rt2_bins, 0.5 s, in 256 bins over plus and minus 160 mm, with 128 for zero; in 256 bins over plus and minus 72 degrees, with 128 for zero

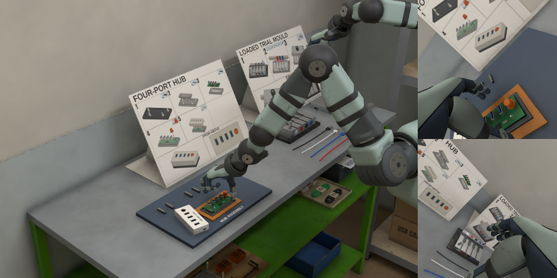R 481 38 342, 0 0 -100, 100 0 0, 81, tips 13 -10 103, 18 89 104, 3 90 105, -11 90 102. L 421 443 51, 2 -1 -100, -92 -40 -1, 71, tips 13 2 105, 20 -81 105, 5 -81 105, -8 -34 55. Camera -632 1223 938, 72 -50 -48, -57 -82 1

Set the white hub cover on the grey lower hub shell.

0 128 128 128 128 128 128 0 128 128 128 128 128 128 128 128 128 128 128 128 102 190 138 128 129 205 68 128 125 128 128 130 128 128 130 128 128 128 129
